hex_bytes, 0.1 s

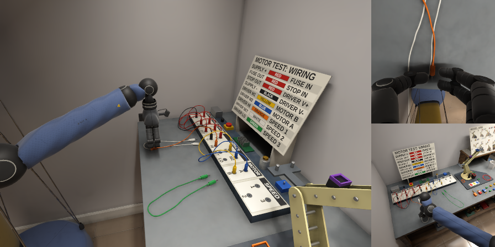R -154 501 745, -1 100 -4, 27 -4 -96, 19, tips 0 -21 159, 15 20 160, -15 20 160. Base. Camera 538, 0 47 88, 100 0 0

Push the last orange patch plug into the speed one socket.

8037F88658017FA809E02800800800800800800800800800800800800
